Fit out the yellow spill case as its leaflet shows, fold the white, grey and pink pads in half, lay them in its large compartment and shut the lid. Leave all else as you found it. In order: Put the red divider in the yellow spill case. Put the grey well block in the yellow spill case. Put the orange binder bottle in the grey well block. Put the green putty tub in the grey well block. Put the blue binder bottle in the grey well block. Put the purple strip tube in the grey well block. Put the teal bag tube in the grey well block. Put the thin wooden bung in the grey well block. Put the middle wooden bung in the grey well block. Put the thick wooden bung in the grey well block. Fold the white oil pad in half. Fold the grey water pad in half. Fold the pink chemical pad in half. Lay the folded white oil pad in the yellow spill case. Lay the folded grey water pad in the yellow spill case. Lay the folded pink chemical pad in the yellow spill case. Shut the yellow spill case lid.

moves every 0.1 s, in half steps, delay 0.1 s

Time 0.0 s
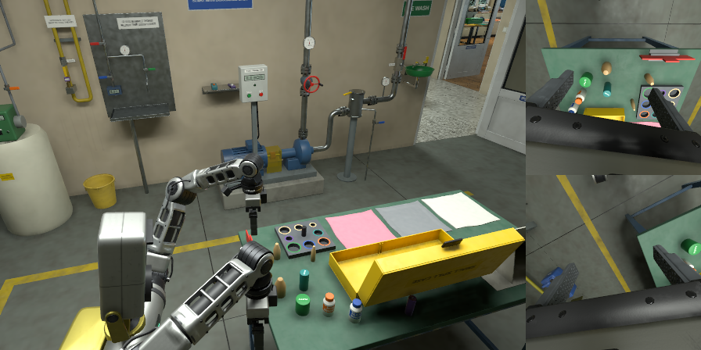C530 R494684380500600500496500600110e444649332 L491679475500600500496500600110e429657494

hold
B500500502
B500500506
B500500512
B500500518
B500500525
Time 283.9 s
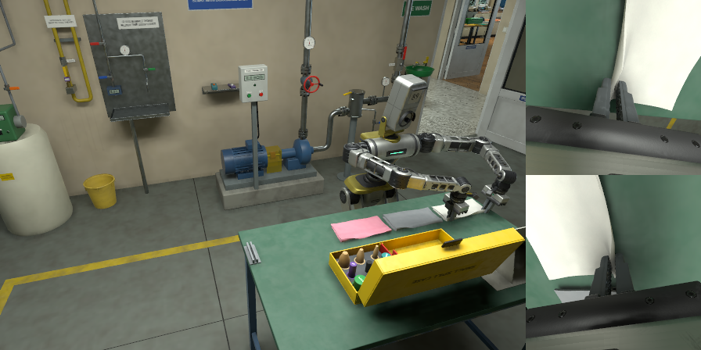C530 R731762584507599513526511404008e656699579 L783762600487599510474487596009e797700665

L501506497
hold
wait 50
R499492503 L501496497496500500500
R498478505500500500500 L500482500495500498500
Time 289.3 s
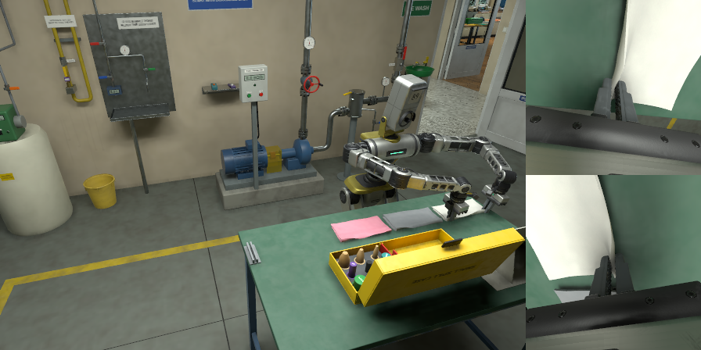C530 R731762584507599513526511404008e656699579 L783762599487599510474487596008e797700665

R499462510497500499500 L499464503492500498500
R497452511495500498495 L498452505490502499500
R498448513492500498500 L499448510490502499500
R496448514492500498500 L498448513490500499500
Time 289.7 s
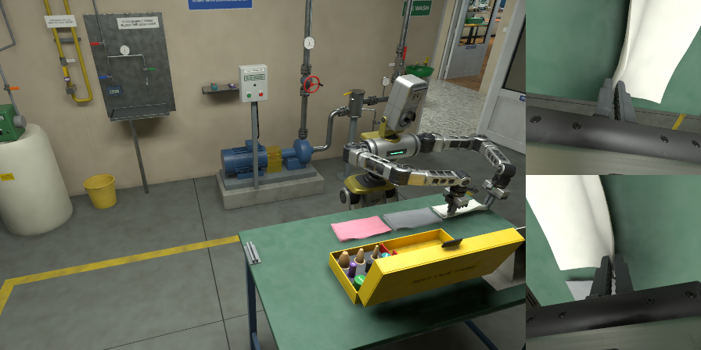C530 R730753586508599511526508404005e654694579 L783754600488599504474493596006e798698669

R497448515492500498500 L497448515492500498490
R497448515490500499500 L495450516492500498500
R496450514490500499500 L495450516492500498500
R493450513491500496500 L494450515489500497500
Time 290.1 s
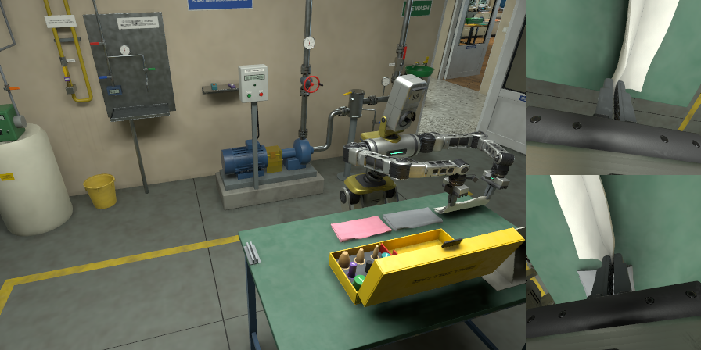C530 R730742589509599504526501403005e653686578 L782743604490599497474500597005e797696675

R490450508489500497500 L490450508489500497500
R487452501489500497500 L487452501489500497500
R482454492489500497500 L480454493490500499500
R475456484487500498500 L473456485487500498500
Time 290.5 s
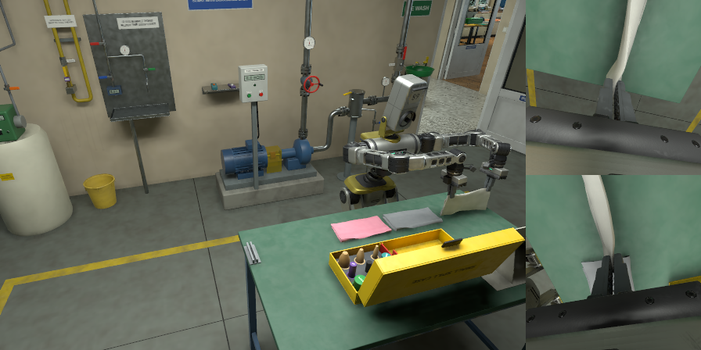C530 R727732590512599496526493404005e650679578 L780732605492599489474509596005e797695680

R472456481487500498500 L472456481487500498500
R473458480487500498500 L474458482487500498500
R478468485490500499500 L480466484489500497500
R484478488493500499500 L484478488
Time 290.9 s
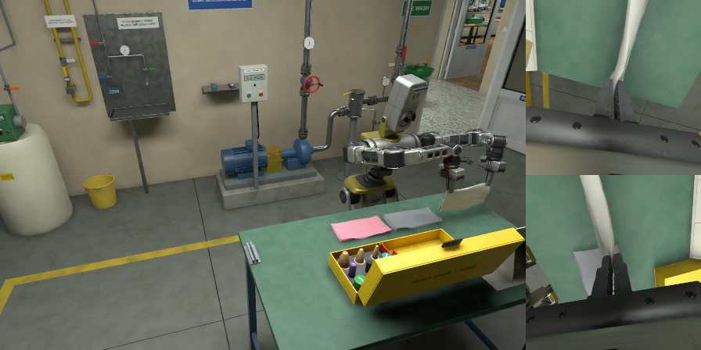C530 R722723587514598488526484405005e644672578 L774723601494598480475517595005e797694677

R492488493 L493488495497500499500
hold
hold
hold
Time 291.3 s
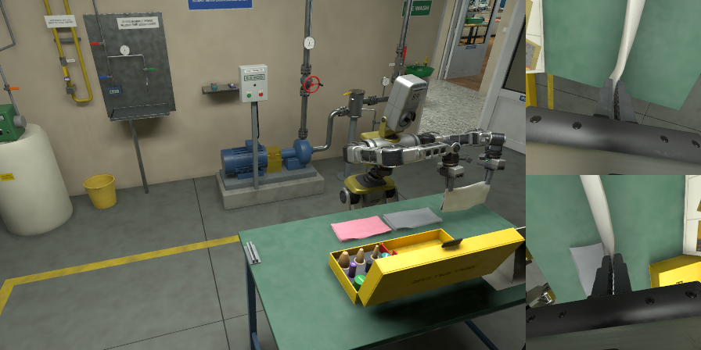C530 R720721585514598486526482405005e642670577 L772721600495598479475519595005e797693675

hold
R500500500499500498500
hold
hold
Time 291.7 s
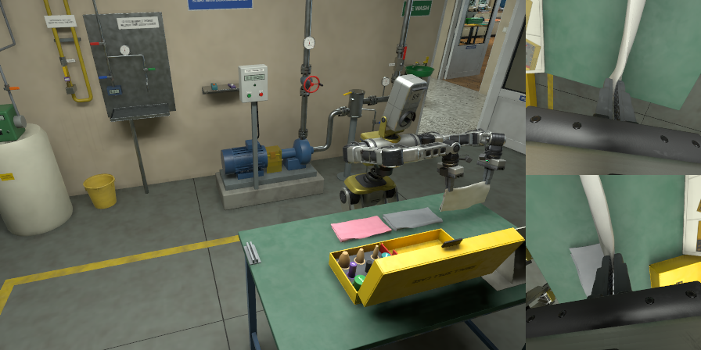C530 R720721585515598485526482405005e642670577 L772721600495598479475519595005e797693675

hold
hold
hold
hold
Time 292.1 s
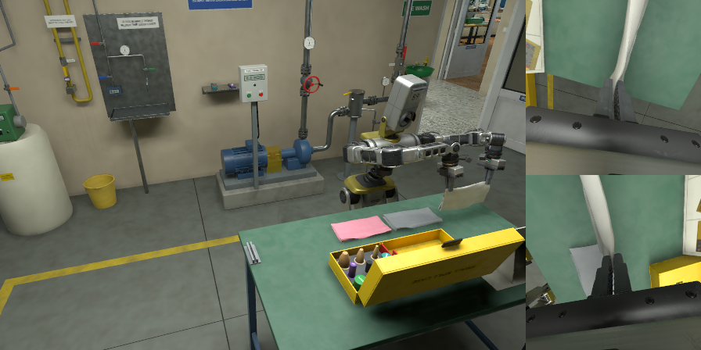C530 R720721585515598485526482405005e642671577 L772721600495598479475519595005e797693675

hold
hold
hold
hold
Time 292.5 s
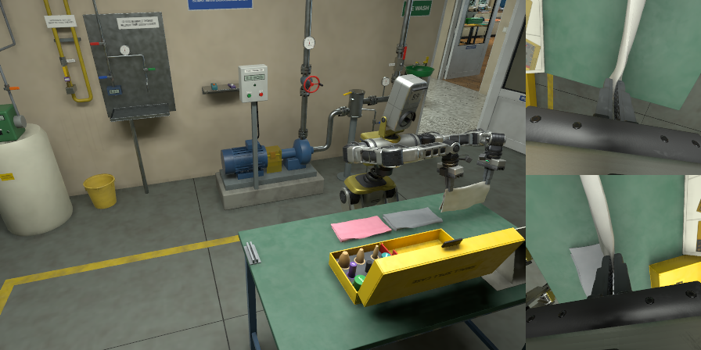C530 R720721585515598485526482405005e642671577 L772721600495598479475519595005e797693675

hold
hold
hold
hold
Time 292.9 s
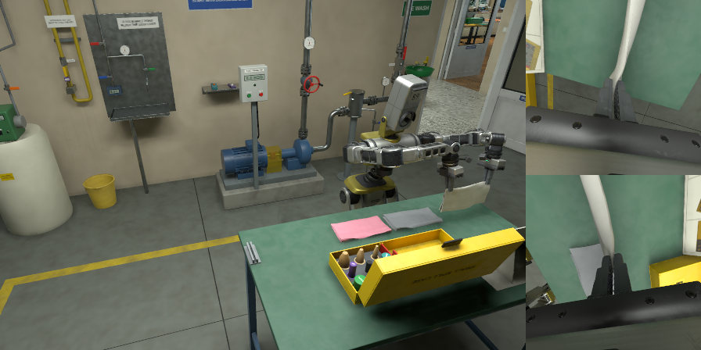C530 R720721585515598485526482405005e642671577 L772721600495598479475519595005e797693675

hold
hold
hold
hold
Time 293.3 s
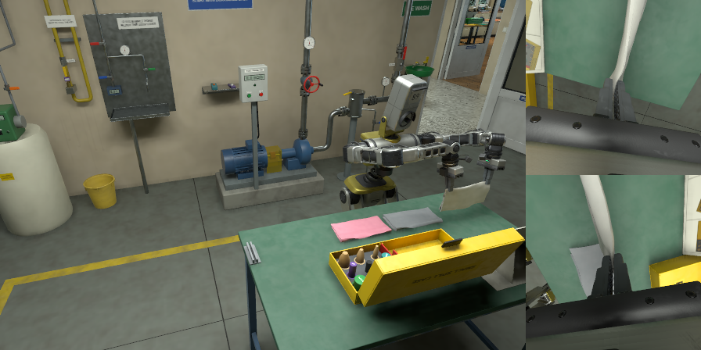C530 R720721585515598485526482405005e642671577 L772721600495598479475519595005e797693675

hold
hold
hold
hold
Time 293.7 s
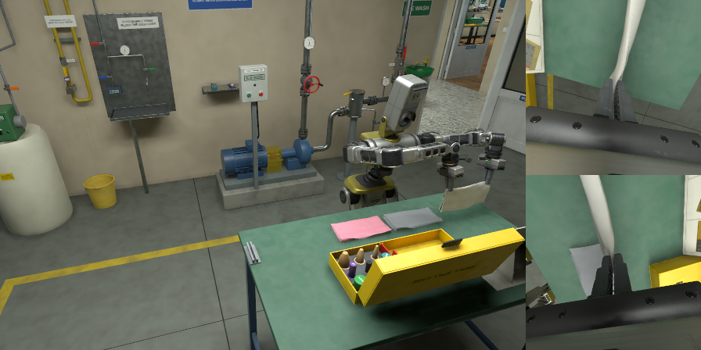C530 R720721585515598485526482405005e642671577 L772721600495598479475519595005e797693675

hold
hold
R486498492498500501500 L486498492497500499500
R471496484497500499500 L470496482
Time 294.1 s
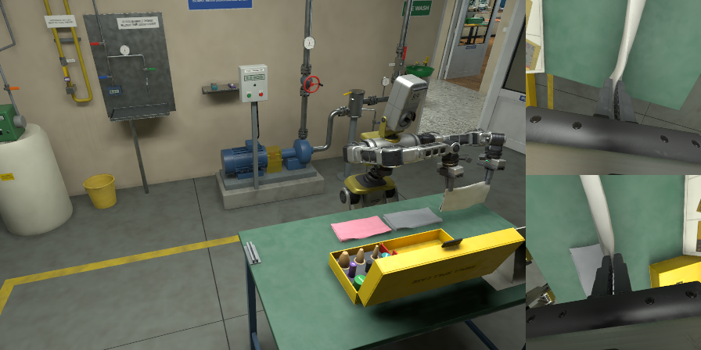C530 R720721585515598485526482405005e642671577 L772721600495598479474519595005e797693675

R454494475495500498500 L453494473495500498500
R444494469495500498500 L444492469495500498500
R439492467495500498500 L439492467495500498500e495486446
R438492466496500500500 L438492466495500498500e494480448
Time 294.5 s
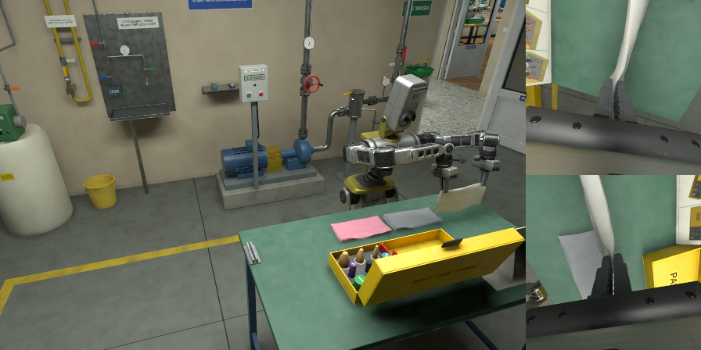C530 R710719580516597482525478406005e632670574 L762720594496597476475523594005e797692668

R438492466494500501500 L439492467493500499500e490486444
R439492467493500499500 L439490467493500499500e488490440
R439492467495500498500 L439492467e484486438
R439492467495500498500 L438492466495500498500
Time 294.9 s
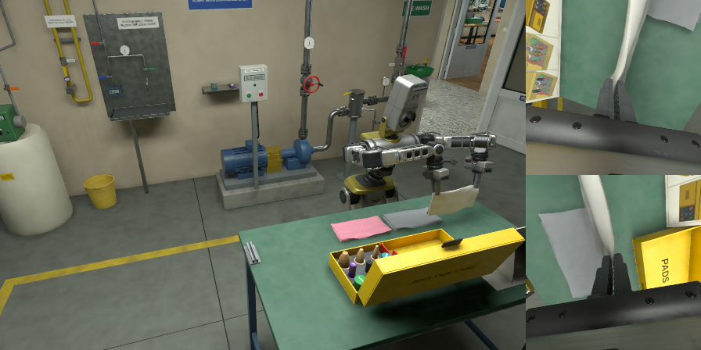C530 R697718572517596478526474407005e618670572 L749718587497596472475527593005e796689655

R439492467495500498500 L440492465493500499500
R439492467493500499500 L441492466493500499500
R439492467 L439492467495500498500
R439492467495502498500 L439492467495500498500
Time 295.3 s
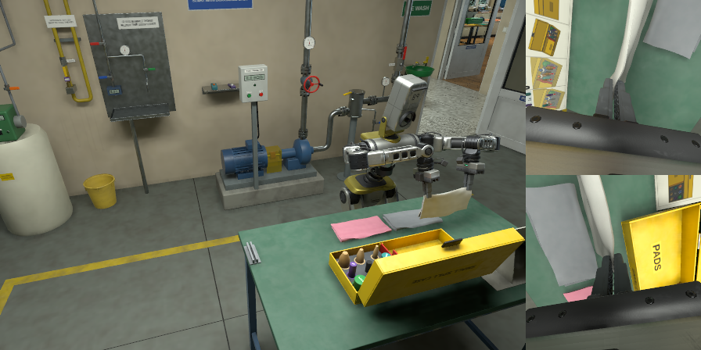C530 R684716565518595474525470408005e604671573 L736716579498595468475530592005e791686642

R439494467495502498500 L439490467495500498500
R439494467493500499500 L439490467493502499500
R440492465493500499500 L441492466493502499500
R440492465495500498500e443506525 L440492465495500498500
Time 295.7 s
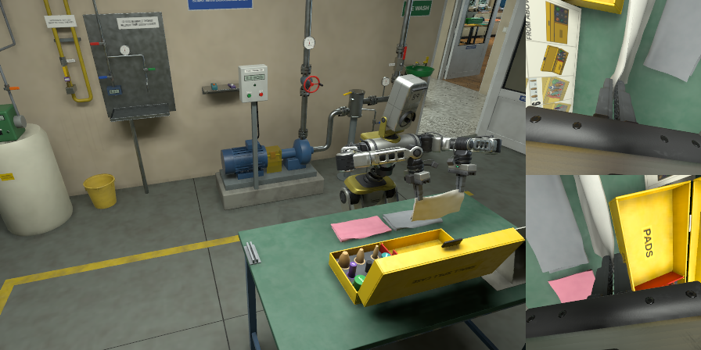C530 R671714558519594470524466409005e591674576 L723714572499594465476534591005e784683629

R441492464495500498500 L441492464495500498500
R443494463495500498500 L443492463493500499500
R447496458495500498500 L449494457493500499500
R452496451493500499500 L454496450495500498500
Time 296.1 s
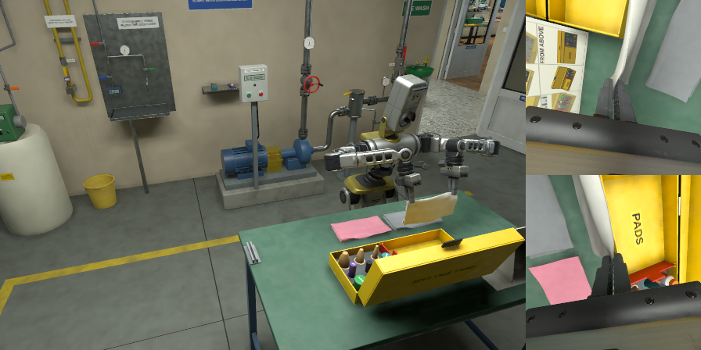C530 R658713550520592467524463410005e579676580 L711713564499592461476538589005e774681618

R459498445493500499500 L459498445495500498500
R464500442495502498500 L461500442493500499500
R465500440495502498500 L465500440493500499500
R464500438493500499500 L465500440493500499500
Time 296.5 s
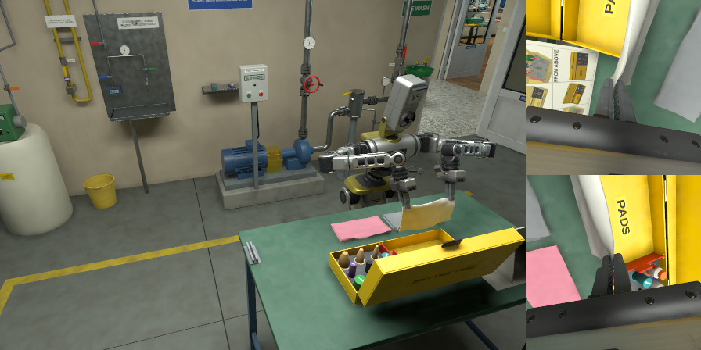C530 R650713538521591463523459412005e573680583 L702713552500591458476541588005e764679610

R466500439493500499500 L466500439493500499500
R469502439493500499500 L469502439492500498500
R477504437492500498500 L477504437492500498500
R487508434492500498500 L485508435492500498500
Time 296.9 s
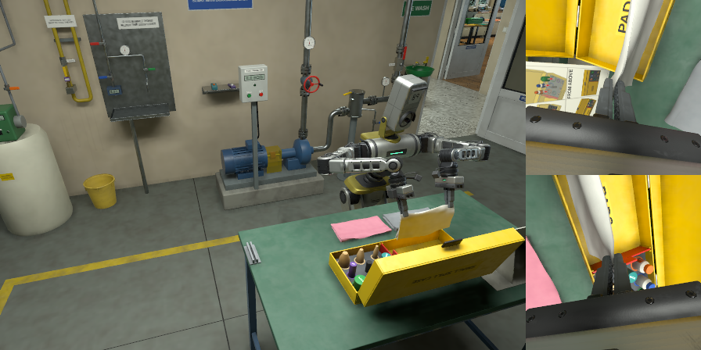C530 R643713525522589459523455414004e572682584 L695713539502589454477545586005e754679605

R497512433490500499500 L497512433490502499500
R504516432489500497500e521502484 L505516431487502498500
R508516432487500498500 L508516432487500498500
R511518432487500498500 L511518432489500497500
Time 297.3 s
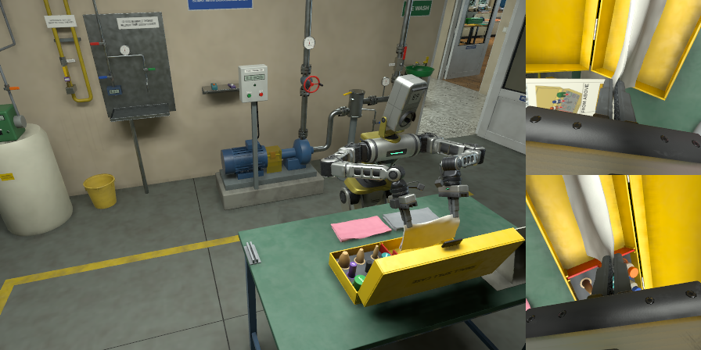C530 R643716510524586454522449417004e575684581 L695716524503586448478551583005e746681601

R513522436489500497500 L514522433489500497500
R515524435489500497500 L515524435487500498500
R515526437489500497500 L515526437487500498500
R515526439489502497500 L516528439489500497500
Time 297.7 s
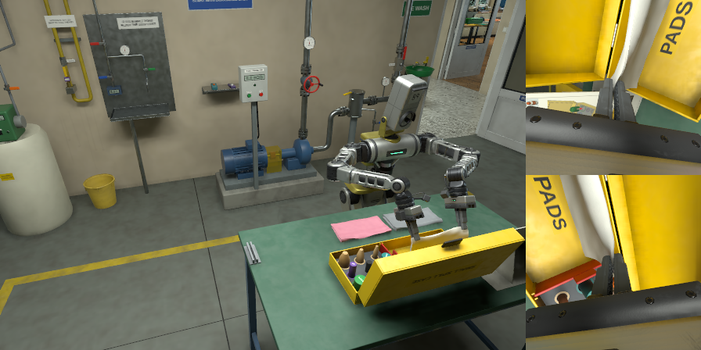C530 R646721496525582448522443421004e581686577 L698720510505581442478557579005e740685599

R512520452489502497500 L512522450492500498500
R509514467 L509516466493500499500
R505508484 L505506484
L502502495497500499500
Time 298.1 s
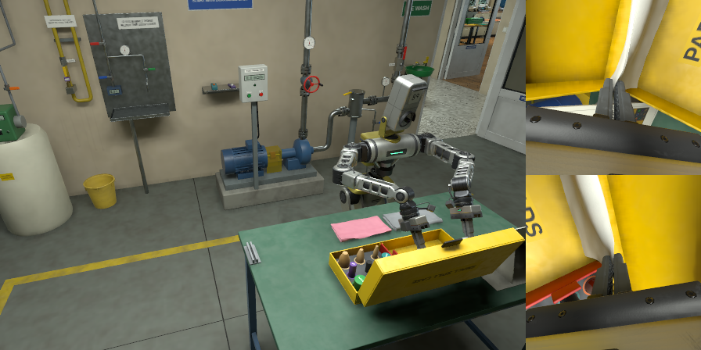C530 R648725487526578443520438424004e587689573 L700725501506578438479562576005e734688597

L502500499
R498498501
hold
hold
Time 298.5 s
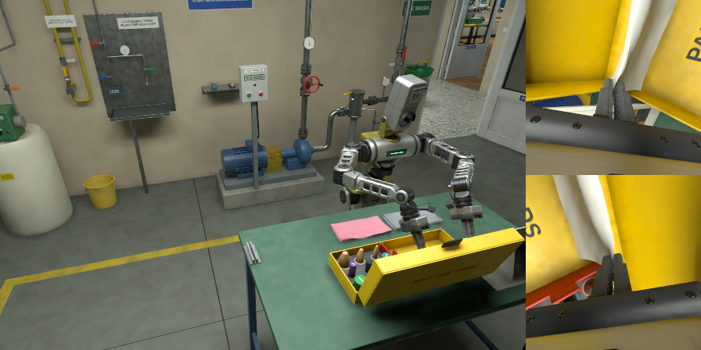C530 R648725487526578443520438424004e588689573 L700725501506578438479562576005e734689597

hold
hold
hold
hold
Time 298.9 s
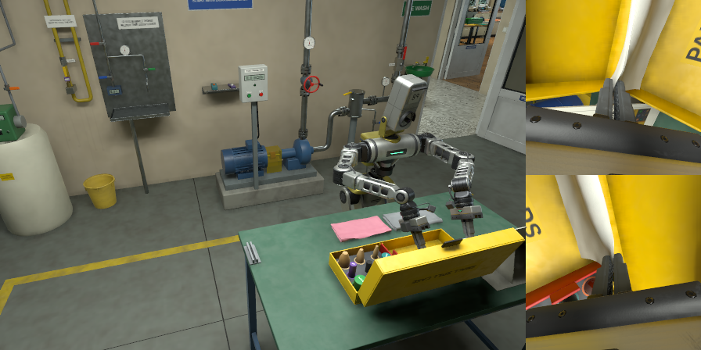C530 R648725487526578443520438424004e588689573 L700725501506578438479562576005e734689597

hold
hold
hold
hold
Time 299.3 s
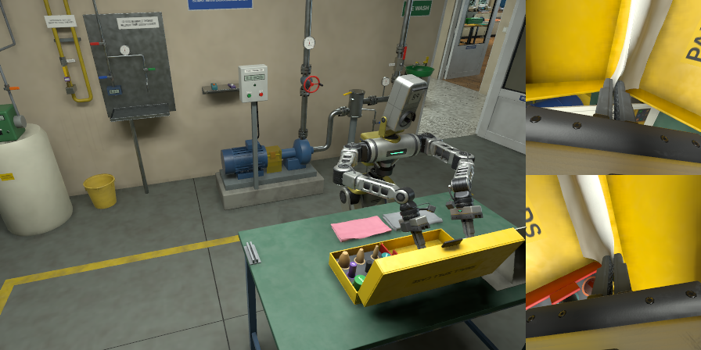C530 R648725487526578443520438424004e588689573 L700725501506578438479562576005e734689597

hold
R500498500
hold
hold
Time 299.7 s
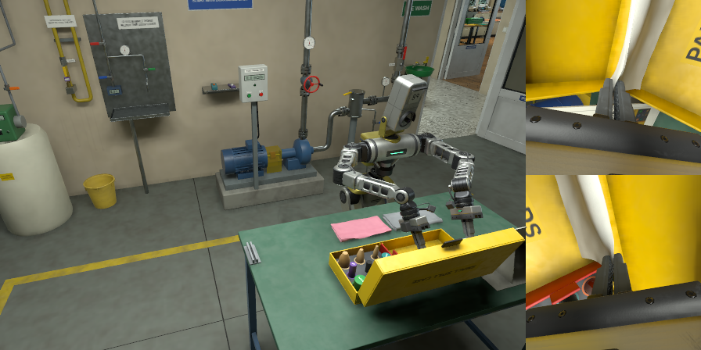C530 R648725487526578443520438424004e588689573 L700725501506578438479562576005e734689597

hold
hold
hold
hold
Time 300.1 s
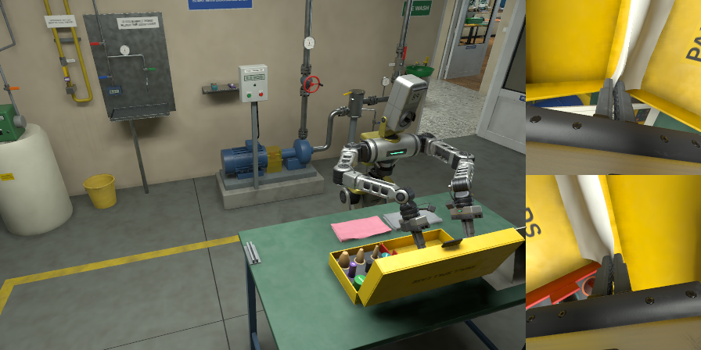C530 R648725487526578443520438424004e588689573 L700725501506578438479562576005e734689597

hold
hold
hold
R496508500 L496506500
R494514501500498500500 L494514501500500500500
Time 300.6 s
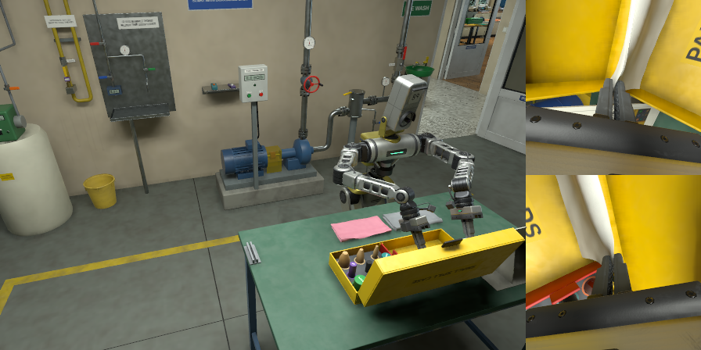C530 R648725487526578443520438424004e588689573 L700725501506578438479562576005e734689597

R490522503 L490522503503500501500
R489526506503500501500 L489524506
R491528509504500500500 L491526509503500501500
R493526513504500500500 L493526513504500500500
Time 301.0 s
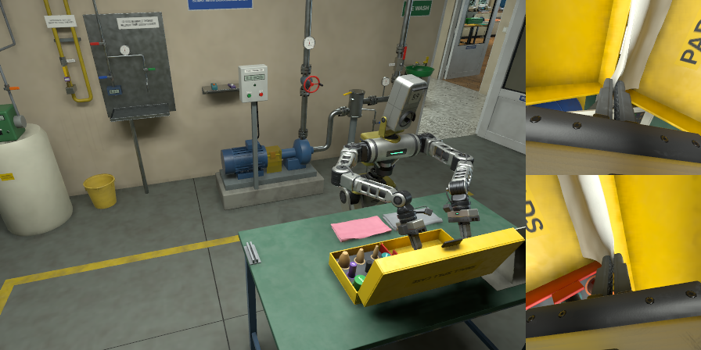C530 R646730488526579445521440423004e586691574 L698729502506579439479561577005e733690597

R493524517505500502500 L493526517505500502500
R493524520 L494524522505500502500
R495524523505500502500 L496524523505500502500
R494524522505500502500 L494524522505500502500
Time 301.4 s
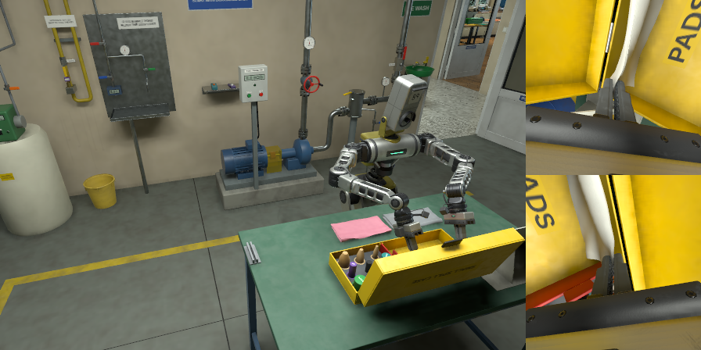C530 R645735492525581447521442421004e584693575 L697735506505581442478557579005e735693597

R494524522505500502500 L494524522505500502500
R495524521505500502500 L495524521504500500500
R496524523505500502500 L496524523505500502500
R495524523505500502500 L495524523505500502500
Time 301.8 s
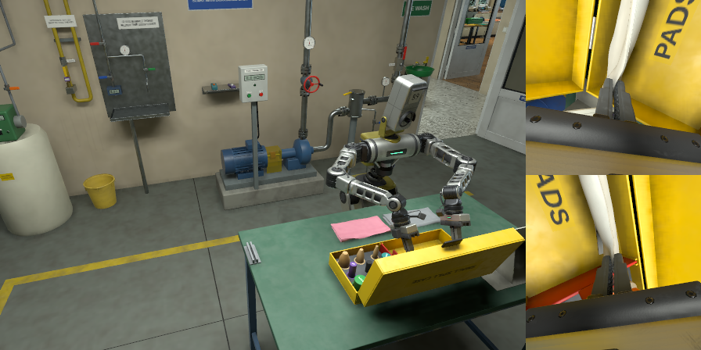C530 R644740496524584451522446419004e581694576 L696740510504583445478554581005e738695597

R492524523507500501500 L495522523507500501500
R494524522507500501500 L494522522507500501500
R495524523505500502500 L492524523506500503500
R495522523506500503500 L495524523505500502500
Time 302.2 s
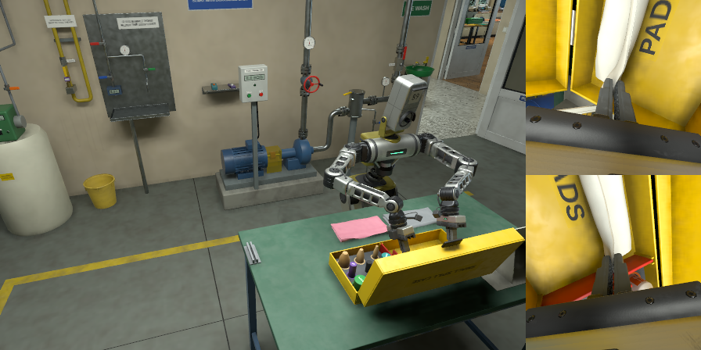C530 R642745501524586454522449417004e579696577 L694745515503586449477550583005e740696598

R495522523506500503500 L495522523507502501500
R495522523507500501500 L495522523507500501500
R493522524 L495524523505500502500
R495522523505500502500 L493524524505500502500
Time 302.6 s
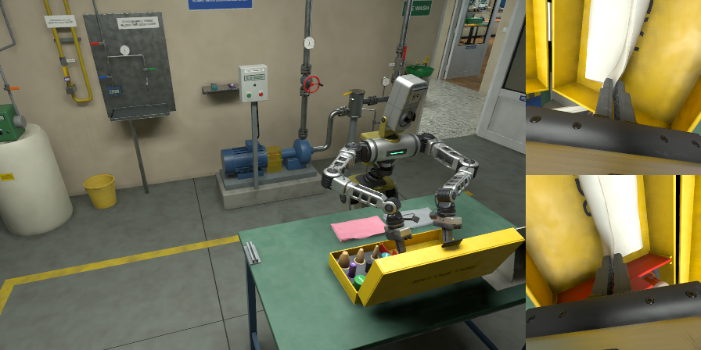C530 R641750506523588458523453415004e577697579 L693750520502588452477547585005e742698598

R495522523505500502500e491498505 L495522523505500502500
R494522522505500502500 L495522523505500502500
R495520523505500502500 L495522523505500502500
R495522523505500502500 L494520522505500502500
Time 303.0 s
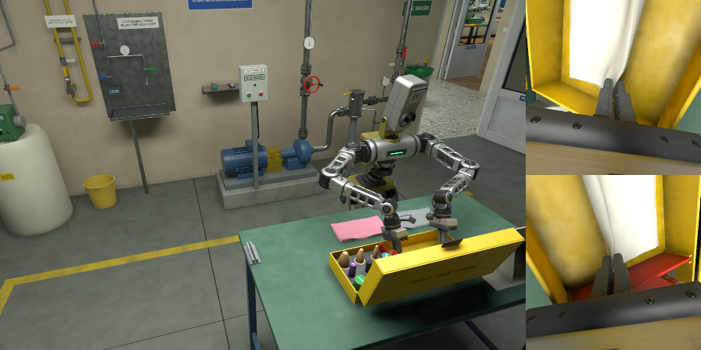C530 R640755511522589461523456413004e574697580 L692755525501589455476544587005e744701599

R494518519505500502500 L494516519505500502500
R496512514 L496512514
R498506508 L498506508
hold
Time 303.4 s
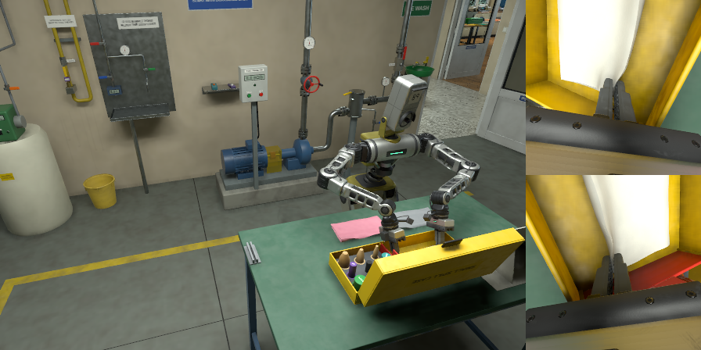C530 R639758515521591463524459412005e573698581 L691758529500591458476541588005e745702599

hold
hold
R500502500500500500519 L500500500500500500519
R500500500
hold
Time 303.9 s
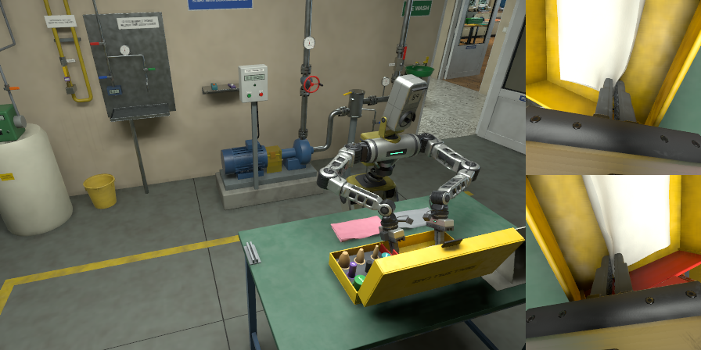C530 R638758515521591463524459412019e572698581 L691758529500590457476542588008e745702599

L500498500
hold
hold
R501492502503500501500 L500492500503500501500
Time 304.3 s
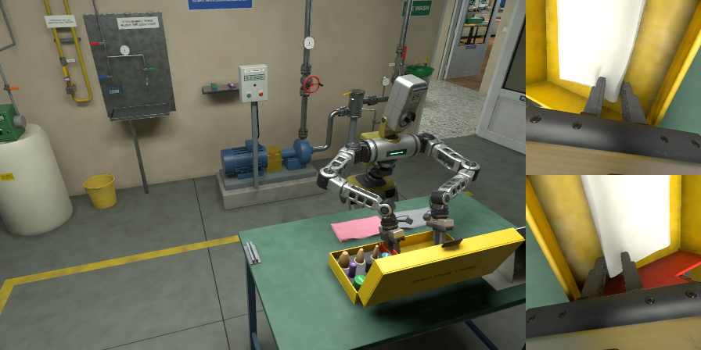C530 R638758515521591463524459412024e572698581 L691758529500591458476541588024e745702599

R500480504 L497480504
R499464507507500501500 L498464508505500502500
R497450511511500503500 L497452511511500503500
R501444513514500504503 L501444513514500504503
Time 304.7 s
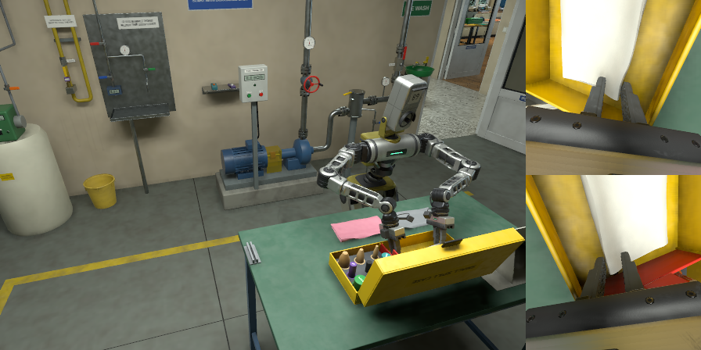C530 R638754516520592466524461411024e572697581 L690754530500591460476539589024e745700599

R505444518514500504500 L504444516515500503500
R513448523514500504504 L513448523515500503504
R521452530515500503500 L522454531515500503500
R526458536515500503505 L529458536514500504505
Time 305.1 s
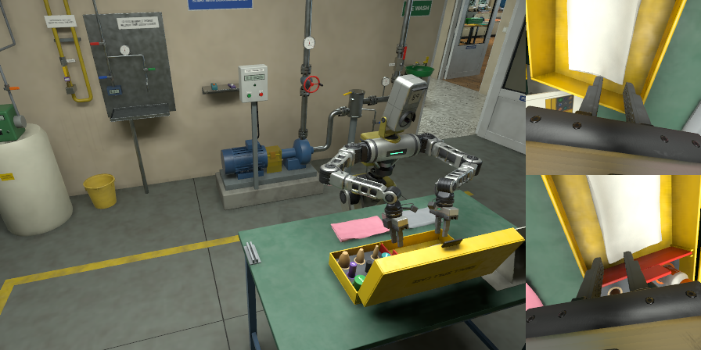C530 R639742519518595475525471408031e575692580 L691742533497595469475529592031e745694599

R530460538514500504500 L530460538514500504500
R525472532511500503500 L524470530513500502500
R510486515505500502500 L510486515
hold
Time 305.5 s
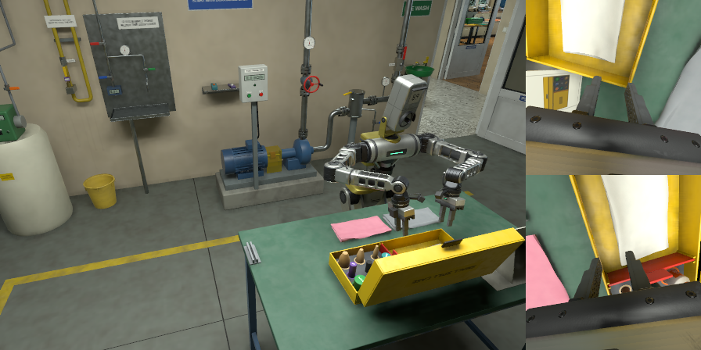C530 R645734527515597484525480405036e578688578 L697734541495598478474519595036e752691602

R499500498 L500502500
hold
hold
hold
